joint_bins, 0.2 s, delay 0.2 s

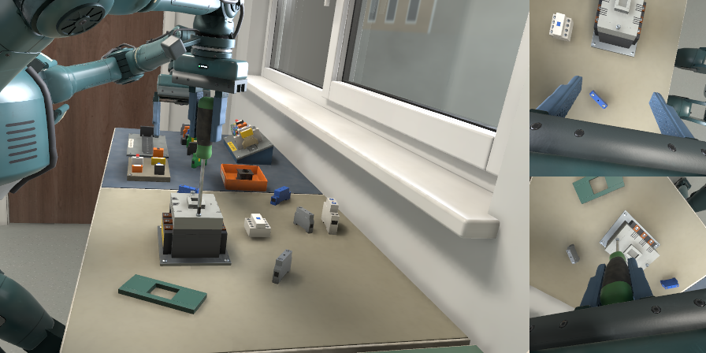R joints 136 25 -111 92 131 -91 1, 420 -91 233, 0 1 -100, -85 52 0, 29. L joints 104 58 -80 116 119 -81 -23, 385 144 174, 3 -46 -89, -100 -8 1, 96. Torso joints 244. Base. Camera 377 -850 402, 19 94 -29, 98 -16 12

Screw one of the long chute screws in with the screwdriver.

135 125 118 128 135 133 210 0 128 128 128 128 128 128 128 221 128 128 128 128
